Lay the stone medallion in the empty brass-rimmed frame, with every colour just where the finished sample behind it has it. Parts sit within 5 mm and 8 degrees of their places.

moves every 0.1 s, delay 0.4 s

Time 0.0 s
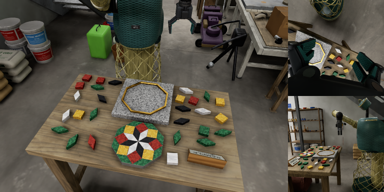C544 R548627516500600500600500496112e428558505

hold
B500500502
B500500508
B500500515
B500500523
R501500501 B500500531
B500500538
B500500544
R501500500 B500500550
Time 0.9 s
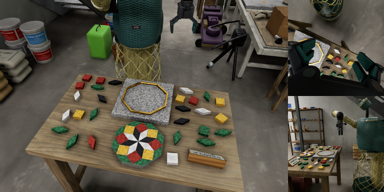C544 R551627518501600500600499499112e431558503

B500500557
B500500562
R501500501 B500500567
B500500571
B500500575
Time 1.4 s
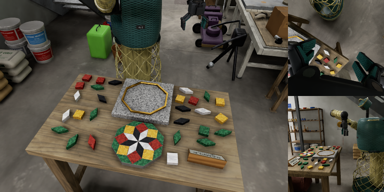C544 R569627531500600500599499516112e451558497

B500500578
B500500580
B500500581
B500500582
B500500582
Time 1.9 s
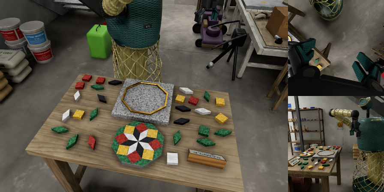C544 R594627559500600500591500542112e488558494

R500500501 B500500582
B500500580
B500500578
B500500576
B500500572
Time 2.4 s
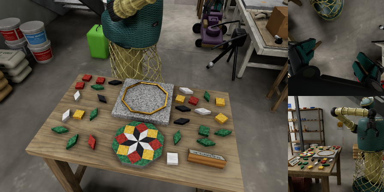C544 R611627597500600500573500568112e530558503

B500500567
B500500562
B500500558
R500500499 B500500552
B500500545
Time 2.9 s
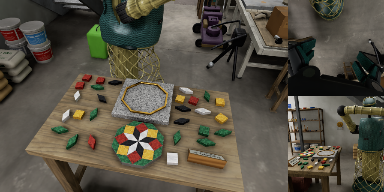C544 R616627636500600500551500586112e567558523

B500500539
B500500532
B500500524
R500499499 B500500517
R500499498 B500500509
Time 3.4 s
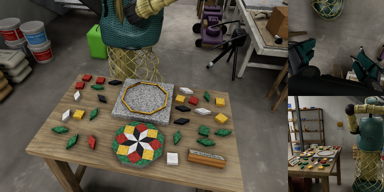C544 R613627663500600500532500595112e588558543

B502500503
B511500500
B523500499
B534500499
B544500500
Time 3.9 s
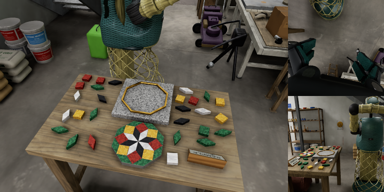C544 R611627671500600500526500597112e595558552

B552500500
B558500500
B560500500
B560500500
B557500500
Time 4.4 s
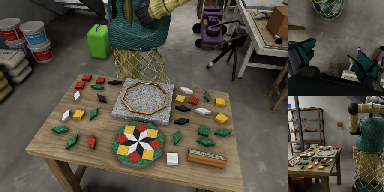C544 R627627667500600500526500597112e609558548

B550500500
B541500500
B532500500
B519500500
hold
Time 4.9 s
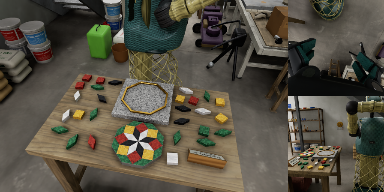C544 R658627659500600501526500597112e640558540

B501500495
B500500487
B500500479
B499500471
B499500463
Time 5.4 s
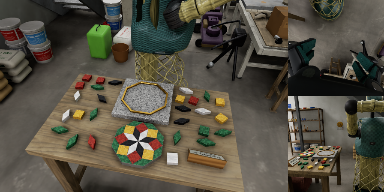C544 R669627656500600501526500597112e654558536

R498499500 B499500455
R500500499 B500500449
B500500443
R500500499 B500500437
B500500433
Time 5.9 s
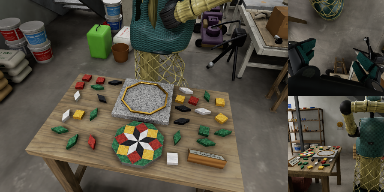C544 R672627642500600500536500593112e646558527

B500500428
B500500424
B500500422
B500500420
B500500419
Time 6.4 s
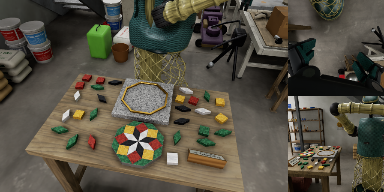C544 R674627609500600500557500582112e623558505

B500500419
R500500500 B500500419
B500500420
B500500422
B500500425
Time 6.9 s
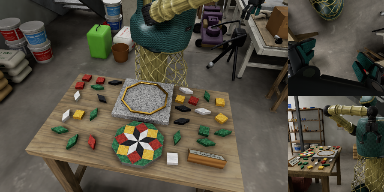C544 R666627569500600501579500561112e585558485

B500500430
B500500434
B500500439
B500500445
B500500451
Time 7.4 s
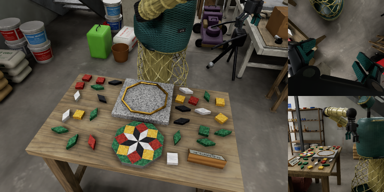C544 R646627534500600500594499535112e544558478

R501500501 B500500458
B500500466
B500500474
R501500501 B500500481
B500500489
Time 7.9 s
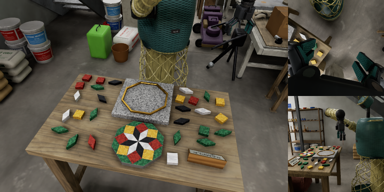C544 R626627514501600500599499514112e512558481

R501500501
hold
R501499500
hold
R500500500
